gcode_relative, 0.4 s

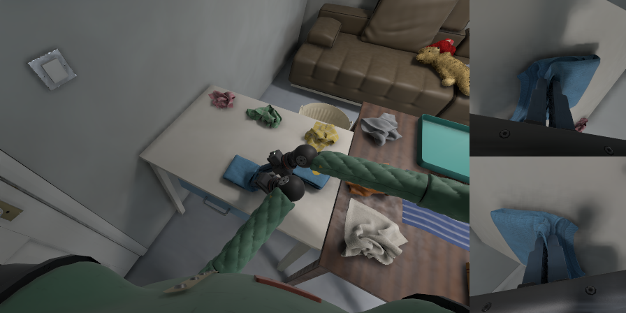R 633 -69 798, 11 68 -73, -35 -66 -67, 3. L 555 -35 799, 41 55 -73, 23 71 67, 5. Base. Head 6 53. Camera 133 2 1562, 59 6 -80, 10 -100 0

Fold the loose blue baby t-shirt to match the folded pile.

T1 G91 G1 X-0.5 Y0.0 Z-4.7 A0.4 B-0.5 C0.0 S0.0
T2 G91 G1 X-0.6 Y-0.4 Z-4.1 A0.5 B-0.1 C-0.1 S7.1
